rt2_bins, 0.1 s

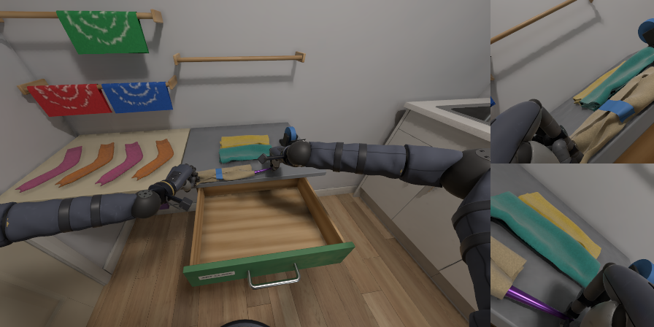R 644 -114 822, 21 4 -98, 96 18 21, 0, tips 15 40 125, 17 51 125, 6 45 63, -10 43 56, -22 42 51. L 586 183 812, 55 -23 -80, -79 18 -59, 0, tips 21 -44 80, 18 -45 123, 7 -43 75, -10 -40 66, -22 -39 60. Base. Head 0 39. Camera 135 0 1256, 78 0 -63, 0 -100 0

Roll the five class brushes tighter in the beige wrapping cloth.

0 128 128 128 128 128 128 255 128 128 128 128 128 128 128 128 128 128 128 128 128 128 128 128 128 128 128 128 128 255 128 128 128 128 129 128 128 128 128 128 128 128 128 128 128 128 128 128 128 128
